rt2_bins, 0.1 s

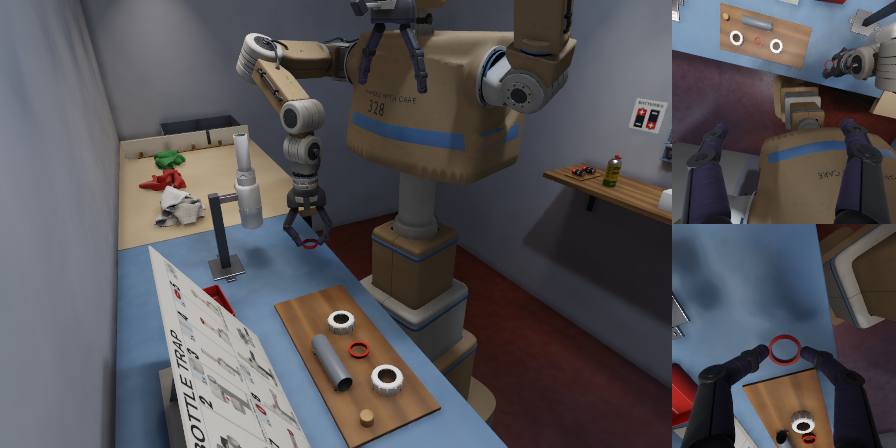R 326 -67 82, 0 0 -100, -82 57 0, 35, tips 0 -25 145, 0 26 146. L 254 127 471, 0 0 -100, 0 -100 0, 126, tips 0 75 146, 0 -74 147. Base. Camera 838 680 592, -56 -69 -46, -77 64 -3

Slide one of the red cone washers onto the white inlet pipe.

0 128 128 128 128 128 128 214 128 128 128 128 128 128 128 128 128 128 128 128 0 128 128 128 128 128 128 128 128 128
